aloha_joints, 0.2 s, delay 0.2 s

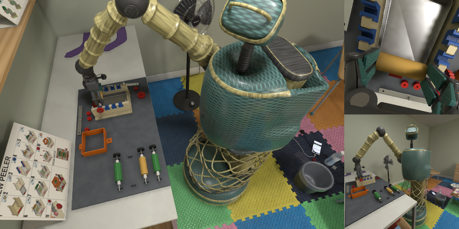R joints 139 -5 -16 103 23 -40 151, 743 -319 113, 0 0 -100, -3 100 0, 92. Torso joints 554. Base. Camera 434 568 1012, -9 -58 -81, -98 20 -4
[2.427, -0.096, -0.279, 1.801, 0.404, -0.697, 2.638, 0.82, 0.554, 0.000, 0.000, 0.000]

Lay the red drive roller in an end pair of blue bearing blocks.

[2.418, -0.093, -0.277, 1.802, 0.408, -0.686, 2.636, 0.72, 0.554, 0.000, 0.000, 0.000]
